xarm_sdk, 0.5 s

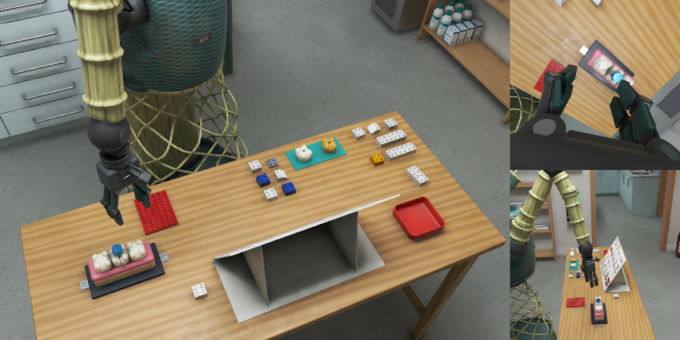R 476 -437 214, 11 -7 -99, 6 -100 7, 65. Base. Camera 1195 -675 1204, -48 42 -77, 65 76 1
arm.set_servo_cartesian([476.3, -437.3, 214.5, 175.7, -6.0, 4.2])
arm.set_gripper_position(496)
base.move(0.0, 0.0, 0.0)

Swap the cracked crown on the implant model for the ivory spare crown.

arm.set_servo_cartesian([483.5, -489.3, 188.1, 179.1, -1.0, 1.0])
arm.set_gripper_position(420)
base.move(-0.3, 0.0, 0.0)
